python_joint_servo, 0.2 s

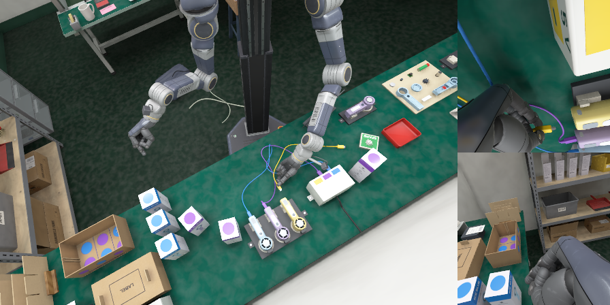R joints 89 13 -48 114 -1 -67 72, 419 -525 306, 71 -3 -71, -6 -100 -1, 0, tips 21 44 80, 17 46 124, 7 44 74, -10 40 66, -22 39 60. L joints 27 29 -71 56 66 -37 141, 549 -6 56, 61 -77 -20, 28 -3 96, 0, tips 15 -35 124, 19 -52 126, 5 -42 111, -10 -41 57, -22 -41 51. Torso joints 746. Base. Camera 873 -147 1111, -44 -5 -90, 12 99 -12
right.servo_j([1.561, 0.218, -0.845, 1.981, -0.024, -1.177, 1.261])
right.gripper.move(0.000)
right.move_thumb(0.021, 0.044, 0.080)
right.move_index(0.017, 0.046, 0.124)
right.move_middle(0.007, 0.044, 0.074)
right.move_ring(-0.010, 0.040, 0.066)
right.move_little(-0.022, 0.039, 0.060)
left.servo_j([0.470, 0.512, -1.231, 0.973, 1.154, -0.648, 2.467])
left.gripper.move(0.000)
left.move_thumb(0.015, -0.035, 0.124)
left.move_index(0.019, -0.052, 0.126)
left.move_middle(0.005, -0.042, 0.111)
left.move_ring(-0.010, -0.041, 0.057)
left.move_little(-0.022, -0.041, 0.051)
torso.move(0.746)
base.move(0.000, 0.000, 0.000)

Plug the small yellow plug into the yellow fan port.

right.servo_j([1.562, 0.218, -0.845, 1.982, -0.022, -1.177, 1.260])
right.move_index(0.017, 0.048, 0.125)
right.move_ring(-0.010, 0.040, 0.067)
right.move_little(-0.023, 0.039, 0.060)
left.servo_j([0.360, 0.531, -1.178, 0.870, 1.200, -0.561, 2.485])
left.move_thumb(0.018, -0.052, 0.118)
left.move_index(0.020, -0.035, 0.118)
left.move_middle(0.005, -0.041, 0.111)
left.move_little(-0.021, -0.041, 0.051)
